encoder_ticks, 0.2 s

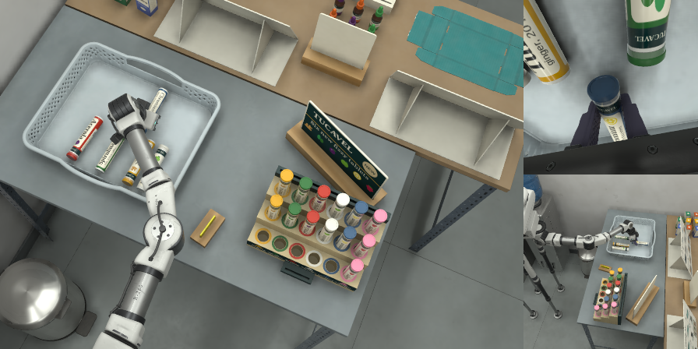R joints 15 88 -91 52 -108 73 -128, 988 112 886, 37 -8 -93, 21 98 0, 28. Torso joints 646. Base. Camera 244 -262 2494, 37 1 -93, 19 -98 7
2217,3045,1009,2638,815,2882,589,28,646,0,0,2048

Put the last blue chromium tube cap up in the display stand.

2242,3082,1024,2685,827,2910,621,0,646,0,0,2048
